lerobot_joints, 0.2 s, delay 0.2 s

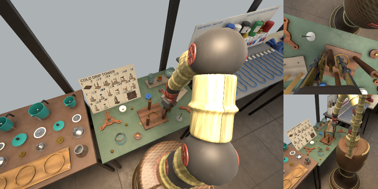R joints 26 0 40 116 1 24 135, 376 -163 136, 0 1 -100, -32 95 1, 36. Torso joints 240. Base. Head -23 55. Camera 43 161 961, 53 -22 -82, -39 -92 0
{"j1.pos": 25.6, "j2.pos": 0.3, "j3.pos": 40.3, "j4.pos": 116.1, "j5.pos": 0.8, "j6.pos": 23.5, "j7.pos": 135.0, "grip.pos": 27, "t1.pos": 240.4, "forward.pos": 0.0, "left.pos": 0.0, "turn_left.pos": 0.0, "pan.pos": -22.8, "tilt.pos": 54.8}

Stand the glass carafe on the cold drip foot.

{"j1.pos": 23.8, "j2.pos": -7.6, "j3.pos": 34.1, "j4.pos": 119.3, "j5.pos": 0.5, "j6.pos": 34.2, "j7.pos": 136.1, "grip.pos": 53, "t1.pos": 240.6, "forward.pos": 0.0, "left.pos": 0.0, "turn_left.pos": 0.0, "pan.pos": -22.9, "tilt.pos": 54.9}
